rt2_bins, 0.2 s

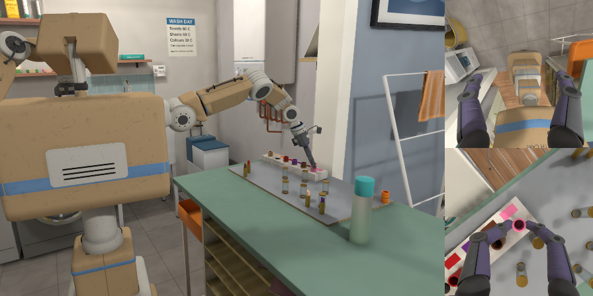R 52 -844 74, -22 -36 -91, -86 51 0, 18, tips 0 -18 146, 0 17 146. L 404 70 284, 0 0 -100, 0 -100 0, 126, tips 0 75 146, 0 -74 147. Base. Camera -961 -63 501, 90 -34 -27, -36 -93 -2

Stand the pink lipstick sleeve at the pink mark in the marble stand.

0 128 128 125 128 128 128 248 128 128 128 128 128 128 128 128 128 128 128 128 0 128 128 128 128 128 128 128 128 128
